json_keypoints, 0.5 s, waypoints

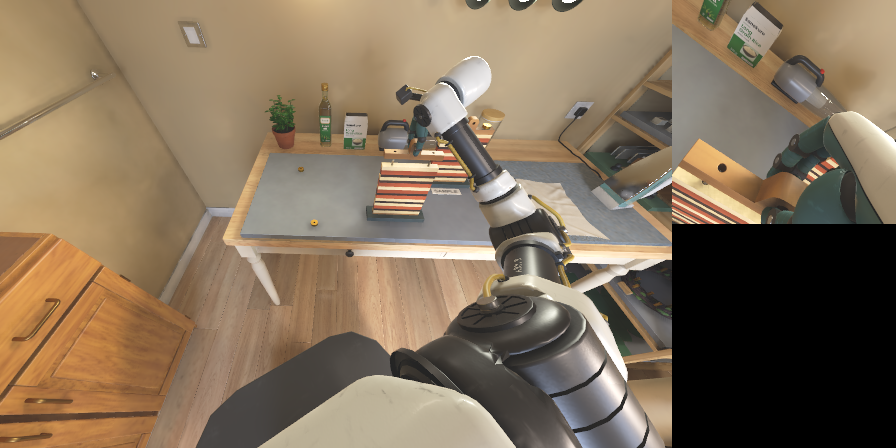R 473 -518 313, 0 0 -100, 86 -51 0, 17, tips 14 26 124, 23 57 125, 5 57 125, -10 43 56, -22 42 51. Base. Head -29 49. Camera 79 -43 666, 55 -31 -78, -48 -88 2
{"arm": {"points": [472.6, -517.5, 433.0, 456.8, -508.6, 313.0, 488.3, -527.2, 313.0], "thumb": [14.0, 25.7, 124.3], "index": [23.2, 57.3, 124.9], "middle": [5.4, 57.3, 124.8], "ring": [-9.8, 43.0, 56.0], "little": [-21.9, 42.0, 50.9]}, "base": [0.0, 0.0, 0.000], "head": [-0.498, 0.850]}

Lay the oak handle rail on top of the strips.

{"arm": {"points": [477.0, -520.8, 425.8, 464.2, -513.9, 306.1, 484.1, -525.4, 305.6], "thumb": [16.4, 47.7, 118.1], "index": [21.6, 47.8, 121.3], "middle": [5.2, 46.6, 119.8], "ring": [-9.9, 43.3, 56.0], "little": [-21.5, 42.0, 50.8]}, "base": [0.1, -0.2, 0.000], "head": [-0.492, 0.848]}
